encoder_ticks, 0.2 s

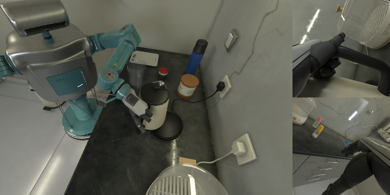R joints 138 80 -76 125 80 -83 45, 500 -340 1108, 34 0 -94, 94 0 34, 96, tips 15 -12 123, 21 106 124, 4 106 125. L joints 136 19 -116 81 54 -77 68, 734 193 1030, 33 45 -83, -91 -7 -41, 0, tips 66 -96 78, 22 -44 72, 6 -34 65. Torso joints 151. Camera 931 -10 1498, -48 42 -77, 59 81 8
3617,2955,1185,3471,2957,1098,2564,96,15,-12,123,21,106,124,4,106,125,3601,2270,731,2969,2659,1177,2823,0,66,-96,78,22,-44,72,6,-34,65,151

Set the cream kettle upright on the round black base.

3609,2962,1180,3478,2952,1107,2567,96,15,-12,123,21,106,124,4,106,125,3572,2300,728,2916,2643,1245,2757,0,65,-96,80,22,-44,67,5,-37,58,156
